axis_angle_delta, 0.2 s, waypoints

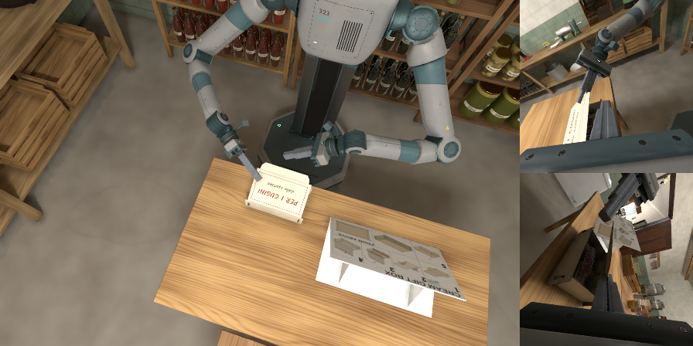R 585 -123 120, 51 81 -30, 52 -1 86, 1. L 481 -43 162, 17 -80 -57, -97 -2 -26, 0. Base. Camera 1094 33 1305, -40 -12 -91, -32 95 2

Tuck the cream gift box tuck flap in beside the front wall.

right position: -0.8 0.1 -1.5; rotation: -0.03 -1.00 0.05 10.5; gripper: 0.1
left position: 1.6 -0.1 -0.3
base: 0.0 0.0 0.0
